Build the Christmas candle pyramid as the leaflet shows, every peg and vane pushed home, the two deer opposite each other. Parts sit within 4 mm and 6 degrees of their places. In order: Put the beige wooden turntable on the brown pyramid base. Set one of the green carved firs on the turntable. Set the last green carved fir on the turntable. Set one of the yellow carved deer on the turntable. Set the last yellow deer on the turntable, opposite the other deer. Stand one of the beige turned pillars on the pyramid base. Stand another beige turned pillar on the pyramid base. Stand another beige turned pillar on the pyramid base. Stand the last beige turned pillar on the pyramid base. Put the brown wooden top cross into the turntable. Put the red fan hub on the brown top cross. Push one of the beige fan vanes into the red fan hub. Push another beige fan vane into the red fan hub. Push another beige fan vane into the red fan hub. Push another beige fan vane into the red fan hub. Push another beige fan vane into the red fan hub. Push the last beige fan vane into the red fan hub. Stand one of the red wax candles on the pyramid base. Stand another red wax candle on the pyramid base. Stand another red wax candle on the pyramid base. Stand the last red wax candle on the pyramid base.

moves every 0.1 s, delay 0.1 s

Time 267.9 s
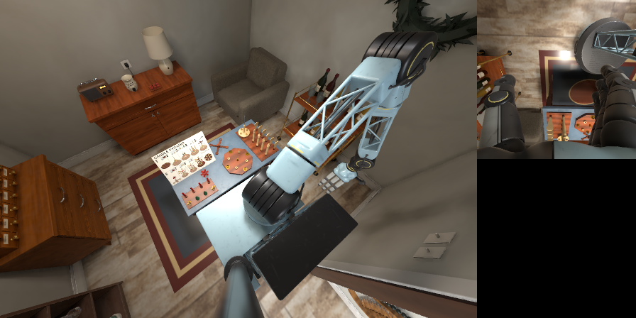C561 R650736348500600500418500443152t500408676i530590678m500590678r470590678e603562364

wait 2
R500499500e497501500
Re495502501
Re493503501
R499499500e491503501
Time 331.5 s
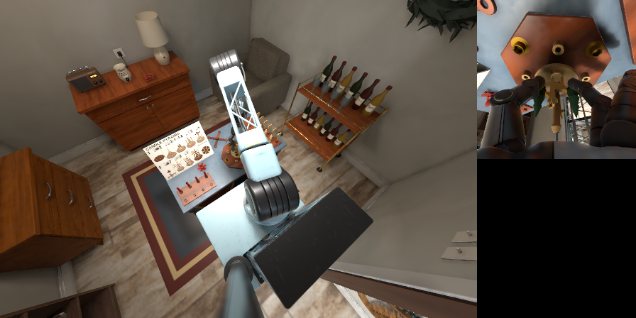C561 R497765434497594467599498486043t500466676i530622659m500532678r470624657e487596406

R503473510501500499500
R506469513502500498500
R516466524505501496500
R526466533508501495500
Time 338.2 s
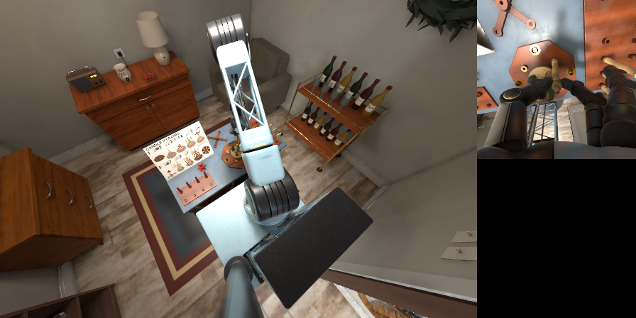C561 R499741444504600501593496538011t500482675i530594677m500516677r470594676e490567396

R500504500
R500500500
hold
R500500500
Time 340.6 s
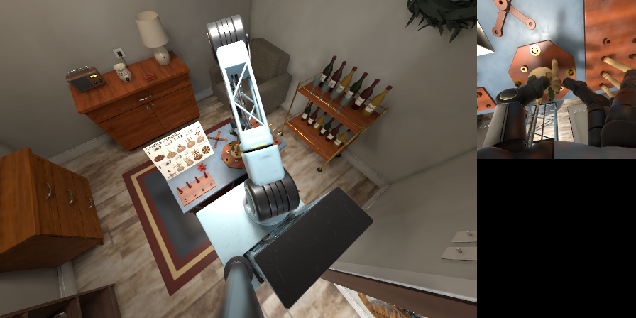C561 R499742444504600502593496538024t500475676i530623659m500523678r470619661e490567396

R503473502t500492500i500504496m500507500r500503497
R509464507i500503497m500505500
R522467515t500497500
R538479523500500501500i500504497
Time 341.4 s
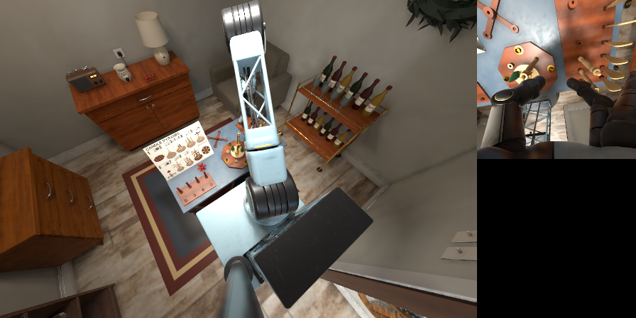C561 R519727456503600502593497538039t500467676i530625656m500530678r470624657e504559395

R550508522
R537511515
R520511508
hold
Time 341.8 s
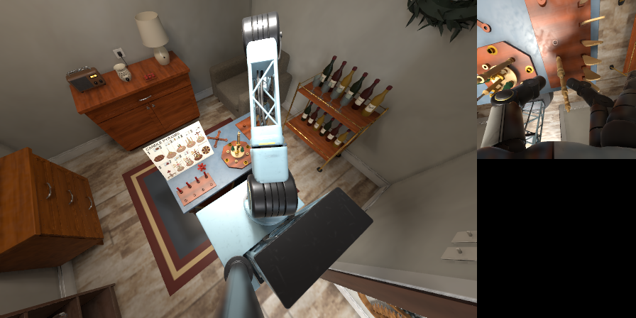C561 R539731465503600500593497537040t500467676i530625657m500530678r470624657e517567401

R500501501
hold
R500500500
hold
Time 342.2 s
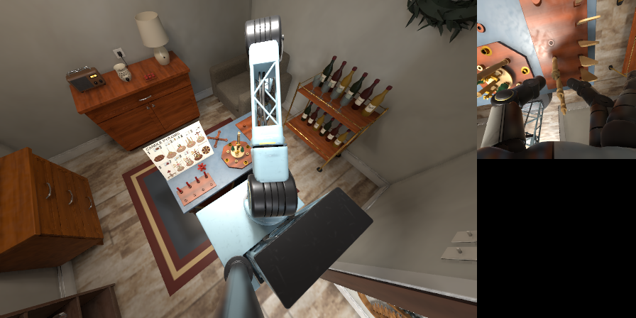C561 R542732466503600501593497537040t500467676i530625657m500530678r470624657e519568402

hold
hold
R500513499t500504500m500496500
R501526499t500505500m500495500
R501533498t500505500m500495500
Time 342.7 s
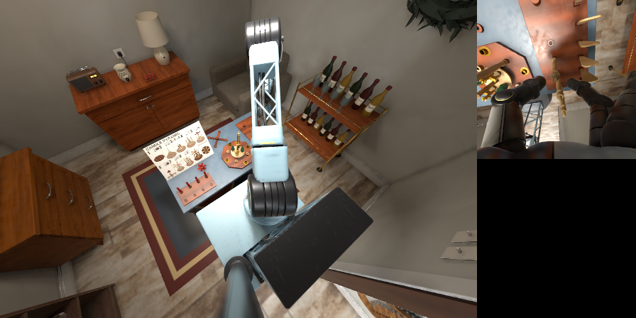C561 R542735466503600501593497537037t500469676i530625657m500529678r470624657e519569403

R500527500t500505500m500495500
R499516500t500505500m500495500
Rt500505500m500495500
Rt500505500m500495500
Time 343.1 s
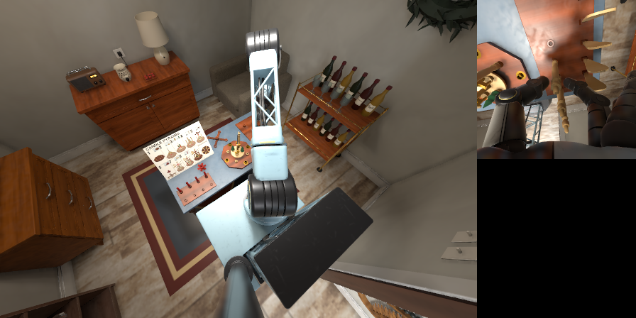C561 R542745466503600501593497537025t500474676i530625657m500523678r470624657e520578406

R501499499t500505500m500495500
Rt500505500m500495500
R500500500t500505500m500495500
Rt500501500m500498499
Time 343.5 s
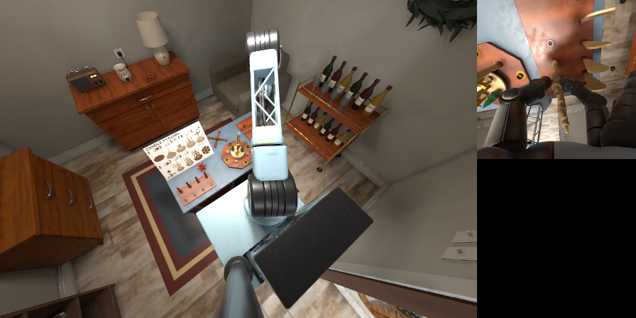C561 R542745465503600501593497537015t500480676i530625657m500518679r470624657e520578406

Rt500509496i500496503m500484493r500499502
Rt500519491i500493506m500469484r500496503
Rt500526487i500493506m500461477r500493506
Ri500492506m500462478r500493506
Ri500492506m500462478r500492506
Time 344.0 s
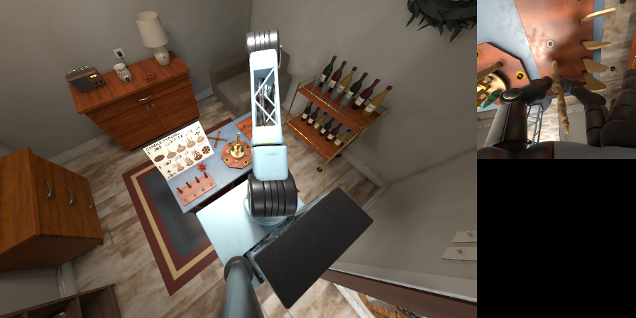C561 R542745465503600501593497537011t500481675i530619661m500516677r470621660e520578406

R500498500i500492506r500492506
R500491500i500492505r500492506
R499482498i500492505r500492505
R495478490i500492505r500492505
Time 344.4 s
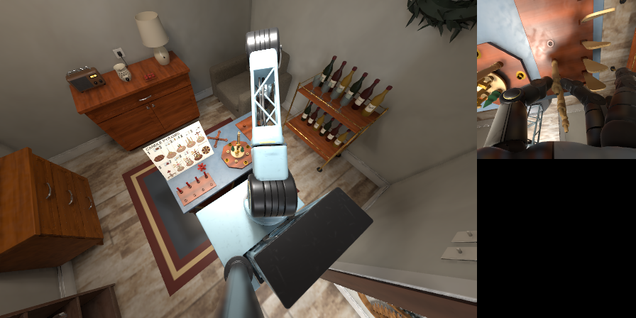C561 R542744465503600501593497537011t500482675i530610668m500516677r470612667e520577406

R489479479i500492505r500492505
R480484466i500492504r500492505
R473488456500499500500i500495502r500492504
R470492451
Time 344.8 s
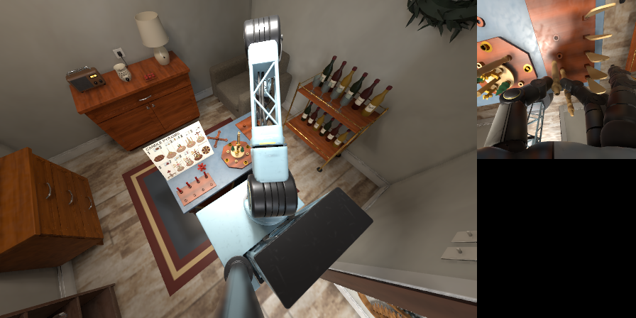C561 R538735458503600502593497537011t500482675i530600674m500516677r470603673e517567401

R470493450i500496501
R469497450499499500500r500497501
R469500451
R474502458
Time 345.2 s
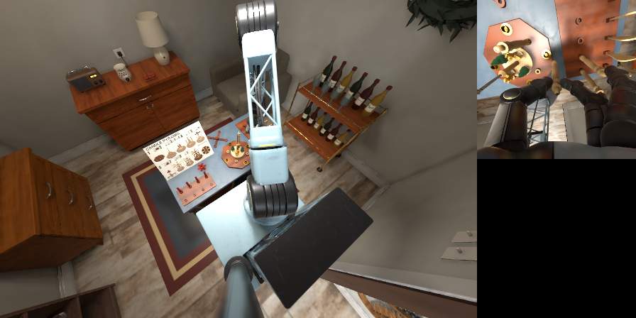C561 R525733437503600502592496538011t500482675i530595676m500516677r470596675e510556394

R481502466
R488505478
R493507488
R497506495
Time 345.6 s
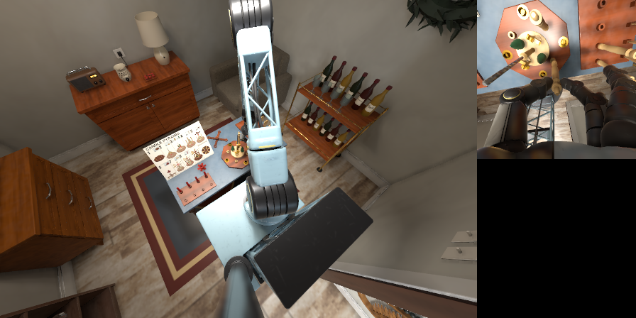C561 R517734423503600502592496538011t500482675i530594676m500516677r470595676e506553392

hold
hold
hold
hold
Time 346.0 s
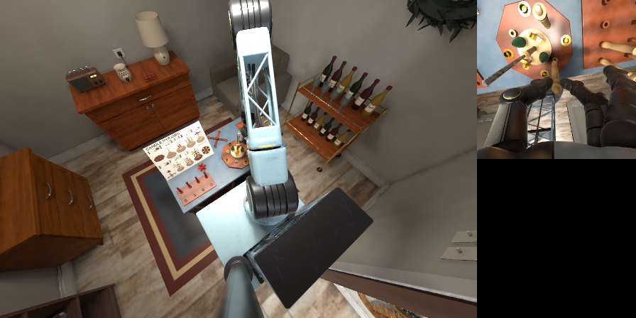C561 R516735422503600501592497538011t500482675i530594676m500516677r470595676e506554392

R501501501
R501503501
R501504501
R501504501
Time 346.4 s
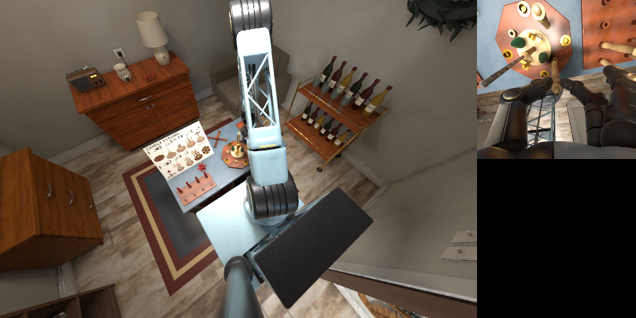C561 R516736422503600501592497538011t500482675i530594676m500516677r470595676e507555393

R501504500
R501504500
R500505500
R500505500
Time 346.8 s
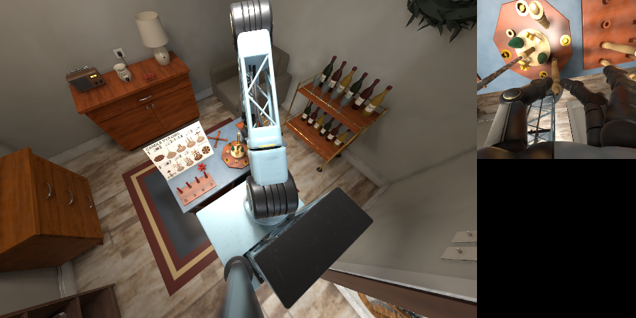C561 R517738422503600501592497538011t500482675i530594676m500516677r470595676e507557394

R499505500
R499504500
R498505500
R498505500
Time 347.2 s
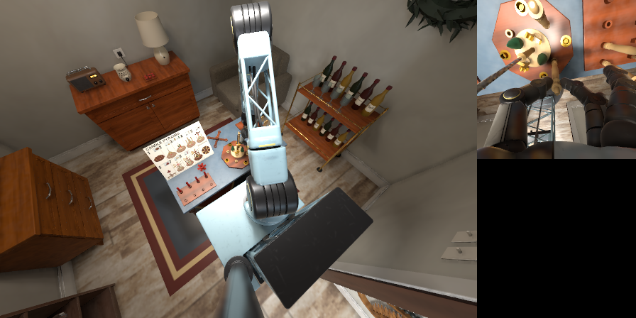C561 R516740422503600501592497538011t500482675i530594676m500516677r470595676e507558395

R499505500
R499504500
R500505500
R500505500
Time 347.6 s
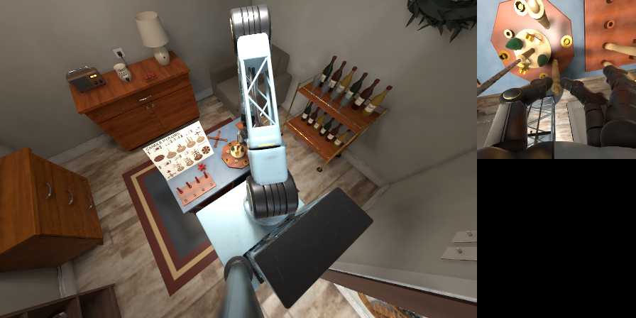C561 R516742422503600501592496538011t500482675i530594676m500516677r470595676e507560396

R500500500
hold
R500500500
hold
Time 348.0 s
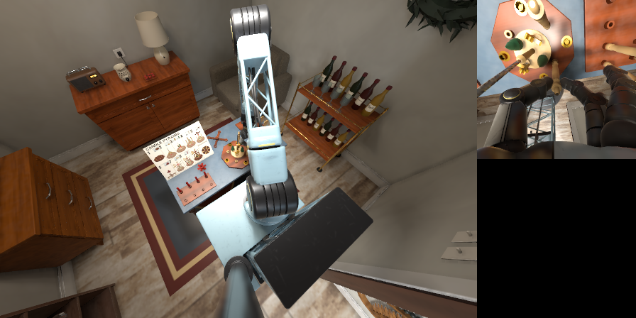C561 R516742422503600501592496538010t500482675i530594676m500516677r470595676e507560396

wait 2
Rt500516493m500474488
Rt500504499m500493498
Rt500499500m500500501
Rm500501500
Rt500500499
Rt500500499m500500499
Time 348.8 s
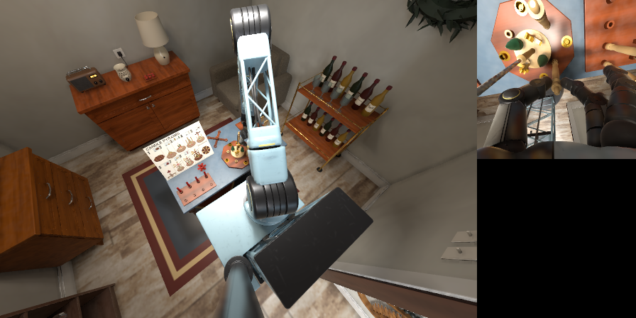C561 R516742422503600501592497538015t500480675i530594676m500518678r470595676e507560396

Rt500497499i500502499m500503499r500502499
Rt500497500
Rt500497500
Rt500498501i500512494r500511494
Ri500516492m500502501r500519489
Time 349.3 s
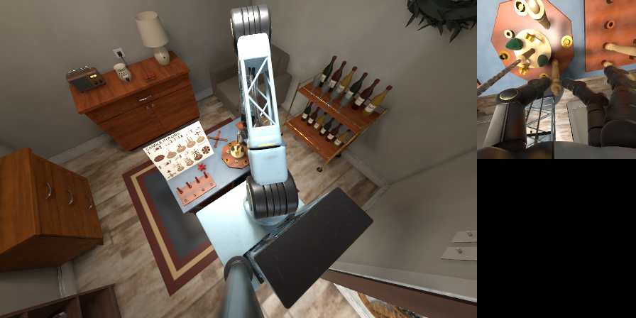C561 R516742422503600501592497538020t500477674i530595675m500521677r470596675e507560396

Rt500498501i500521488r500520488
Ri500515490r500517488
Ri500513490r500511492
Rr500507494
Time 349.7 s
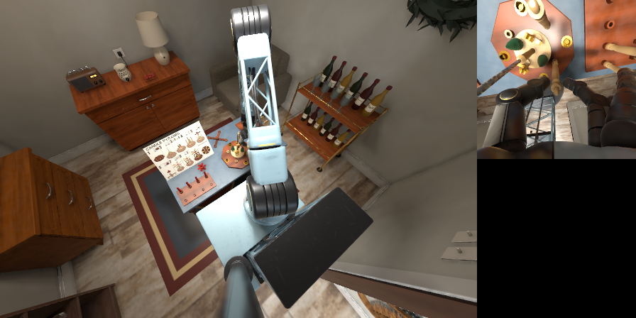C561 R516742422503600501592497538023t500476675i530616664m500522678r470617663e507560396

R500497500t500497500i500506495m500503500r500504497
R500489500t500493500m500507500
R501480500t500492500m500508500r500504497
R503472501500501501500r500502498
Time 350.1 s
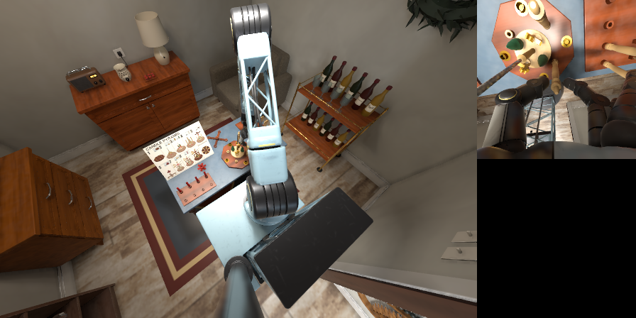C561 R516740422503600501592497538028t500473676i530624658m500525678r470623659e507559395

R509469505500502501500
R522471511499505502500m500501500
R535479517499507502500r500502498
R547492520499509501500r500503497
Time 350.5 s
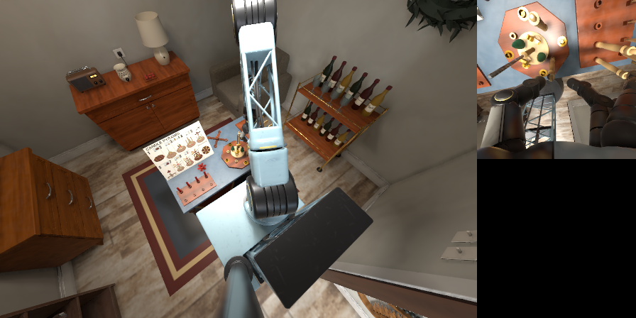C561 R520728424502600501594498535040t500467676i530624657m500531678r470622659e510549389

R552503521500509499500
R553507521500509499500
R553506520500509499500
R552504519500509499500
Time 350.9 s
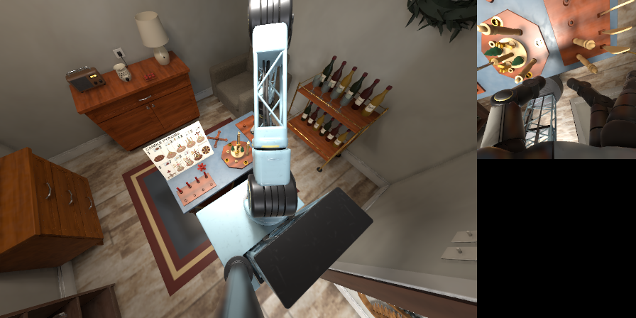C561 R540728433502600500597498523040t500467676i530624657m500531678r470622659e521552392

R546505517500508498500
R532508513501505499500
R519511507501503499500
R508507503
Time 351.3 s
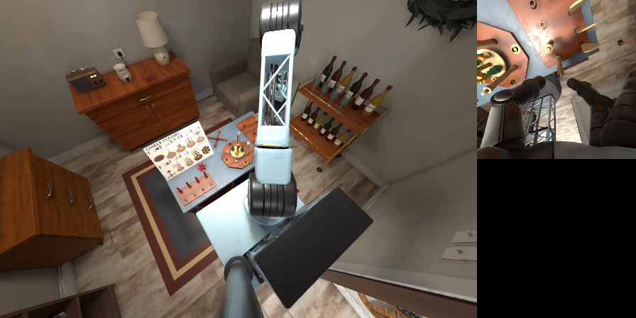C561 R559730440503600500599497512040t500467676i530624657m500531678r470622659e530558396

hold
hold
hold
hold
